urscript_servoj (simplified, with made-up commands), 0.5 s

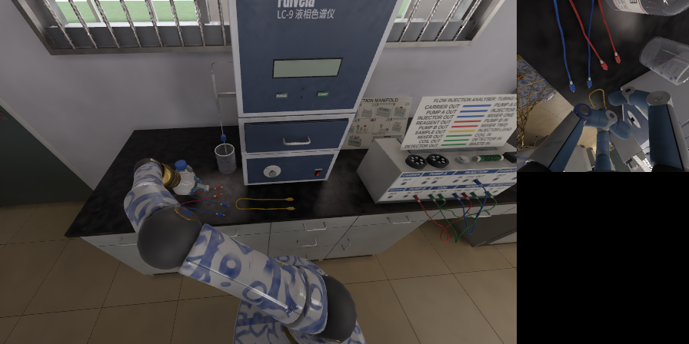R joints -75 55 -45 74 4 63 91, 506 342 138, 35 -38 -85, 58 -63 52, 27, tips 0 28 102, 16 9 133, -16 9 132. Torso joints 544. Base. Head -5 47. Camera 18 144 748, 68 -6 -73, -9 -100 0
servoj([-1.3174, 0.9563, -0.7794, 1.2946, 0.0758, 1.0912, 1.5812])
rq_move(207)
set_thumb([0.000, 0.028, 0.102])
set_index([0.016, 0.009, 0.133])
set_middle([-0.016, 0.009, 0.132])
set_torso([0.544])
set_base([0.000, 0.000, 0.0000])
set_head([-0.0864, 0.8212])

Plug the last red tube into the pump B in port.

servoj([-1.1586, 1.1300, -0.7267, 1.1472, 0.1211, 1.0384, 1.5775])
rq_move(208)
set_index([0.015, 0.009, 0.132])
set_base([0.000, 0.000, -0.0001])
